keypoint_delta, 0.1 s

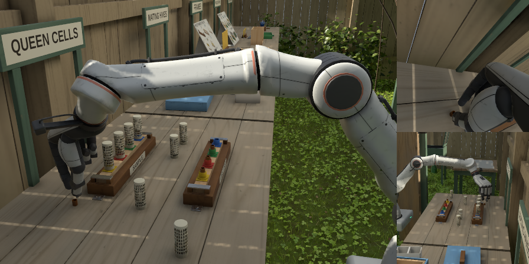R -287 417 757, -3 100 4, -66 -5 75, 5, tips 21 47 177, 22 85 178, 9 62 106, -14 57 94, -31 55 84. Camera 471, 0 36 93, 100 0 0

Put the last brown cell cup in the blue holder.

R501518501498499503504500496t500500500i499501500m500500500r500500500l500500500
